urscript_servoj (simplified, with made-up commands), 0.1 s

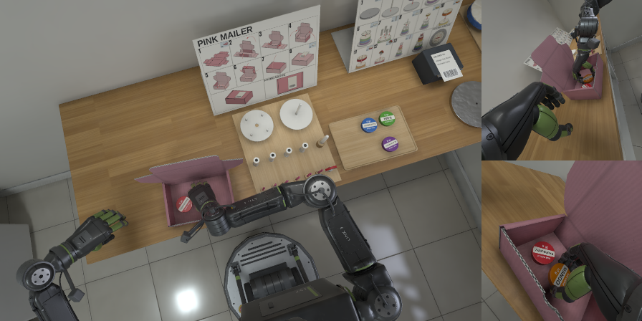R joints 93 -6 -93 87 57 -78 80, 453 178 22, -1 1 -100, 95 32 0, 50, tips 15 14 124, 21 78 125, 4 80 125, -12 73 121, -27 75 109. L joints 65 82 -39 83 127 -86 -54, 427 424 164, 13 -22 -97, -47 84 -26, 44, tips 15 -17 125, 21 -77 125, 4 -77 125, -12 -77 122, -28 -79 109. Torso joints 319. Base. Camera 324 67 1050, 22 -6 -97, -30 -95 0
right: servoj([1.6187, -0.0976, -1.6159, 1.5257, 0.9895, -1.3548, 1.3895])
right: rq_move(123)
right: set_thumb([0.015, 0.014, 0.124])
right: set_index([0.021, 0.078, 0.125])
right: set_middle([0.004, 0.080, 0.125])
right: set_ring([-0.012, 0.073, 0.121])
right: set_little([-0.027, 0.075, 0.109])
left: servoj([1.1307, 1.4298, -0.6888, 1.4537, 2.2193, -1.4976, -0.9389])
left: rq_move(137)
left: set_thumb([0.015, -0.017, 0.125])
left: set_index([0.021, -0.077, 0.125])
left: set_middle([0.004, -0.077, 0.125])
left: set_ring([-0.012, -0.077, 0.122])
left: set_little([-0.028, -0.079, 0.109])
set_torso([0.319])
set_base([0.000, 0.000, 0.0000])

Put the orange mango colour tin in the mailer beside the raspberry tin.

right: servoj([1.5996, -0.0977, -1.6112, 1.5235, 0.9726, -1.3602, 1.3842])
right: rq_move(117)
right: set_thumb([0.015, 0.012, 0.124])
right: set_index([0.021, 0.080, 0.125])
right: set_middle([0.004, 0.082, 0.126])
right: set_ring([-0.012, 0.075, 0.121])
right: set_little([-0.027, 0.077, 0.109])
left: servoj([1.1236, 1.4321, -0.6912, 1.4548, 2.2221, -1.4907, -0.9454])
left: rq_move(136)
left: set_middle([0.004, -0.076, 0.125])
set_torso([0.322])
set_base([0.000, 0.000, 0.0001])
